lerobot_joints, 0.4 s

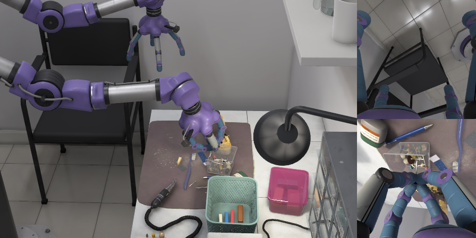R joints 52 8 40 38 -84 -86, 849 -331 92, 39 10 -92, -22 98 2, 5, tips 0 -13 176, 11 -1 175, 0 12 175, -11 0 176. L joints 49 0 55 47 -131 138, 736 258 130, 0 0 -100, 0 -100 0, 195, tips 0 110 179, 110 0 179, 0 -110 179, -110 0 179. Camera 533 -1718 1186, 12 81 -57, 99 -16 -2
{"right_j1.pos": 51.8, "right_j2.pos": 8.3, "right_j3.pos": 40.5, "right_j4.pos": 38.3, "right_j5.pos": -83.9, "right_j6.pos": -86.0, "right_grip.pos": 3, "right_thumb_x.pos": 0.0, "right_thumb_y.pos": -13.0, "right_thumb_z.pos": 176.3, "right_index_x.pos": 10.8, "right_index_y.pos": -0.6, "right_index_z.pos": 175.3, "right_middle_x.pos": -0.2, "right_middle_y.pos": 11.8, "right_middle_z.pos": 175.4, "right_ring_x.pos": -11.0, "right_ring_y.pos": -0.2, "right_ring_z.pos": 175.6, "left_j1.pos": 48.7, "left_j2.pos": 0.0, "left_j3.pos": 55.2, "left_j4.pos": 47.5, "left_j5.pos": -130.8, "left_j6.pos": 137.5, "left_grip.pos": 100, "left_thumb_x.pos": 0.0, "left_thumb_y.pos": 109.8, "left_thumb_z.pos": 178.8, "left_index_x.pos": 109.9, "left_index_y.pos": 0.0, "left_index_z.pos": 178.8, "left_middle_x.pos": 0.0, "left_middle_y.pos": -109.9, "left_middle_z.pos": 178.8, "left_ring_x.pos": -109.9, "left_ring_y.pos": 0.0, "left_ring_z.pos": 178.8}

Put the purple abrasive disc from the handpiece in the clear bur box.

{"right_j1.pos": 54.0, "right_j2.pos": 8.4, "right_j3.pos": 32.5, "right_j4.pos": 36.8, "right_j5.pos": -73.1, "right_j6.pos": -92.8, "right_grip.pos": 0, "right_thumb_x.pos": 0.0, "right_thumb_y.pos": -7.3, "right_thumb_z.pos": 173.2, "right_index_x.pos": 0.1, "right_index_y.pos": 0.7, "right_index_z.pos": 168.5, "right_middle_x.pos": 0.7, "right_middle_y.pos": 2.5, "right_middle_z.pos": 170.5, "right_ring_x.pos": 0.1, "right_ring_y.pos": -0.3, "right_ring_z.pos": 168.7, "left_j1.pos": 48.7, "left_j2.pos": 0.0, "left_j3.pos": 55.2, "left_j4.pos": 47.5, "left_j5.pos": -130.8, "left_j6.pos": 137.5, "left_grip.pos": 100, "left_thumb_x.pos": 0.0, "left_thumb_y.pos": 109.8, "left_thumb_z.pos": 178.8, "left_index_x.pos": 109.9, "left_index_y.pos": 0.0, "left_index_z.pos": 178.8, "left_middle_x.pos": 0.0, "left_middle_y.pos": -109.9, "left_middle_z.pos": 178.8, "left_ring_x.pos": -109.9, "left_ring_y.pos": 0.0, "left_ring_z.pos": 178.8}
